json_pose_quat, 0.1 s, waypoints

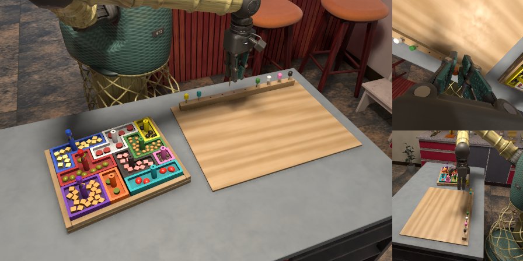R 616 -46 167, -3 1 -100, -22 -98 0, 14. Base. Camera 1127 -778 748, -49 53 -69, 73 69 2
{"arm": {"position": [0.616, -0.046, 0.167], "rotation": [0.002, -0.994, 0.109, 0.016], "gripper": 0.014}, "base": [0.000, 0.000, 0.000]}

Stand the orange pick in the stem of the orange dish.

{"arm": {"position": [0.619, -0.144, 0.170], "rotation": [-0.001, -0.997, 0.073, 0.013], "gripper": 0.006}}
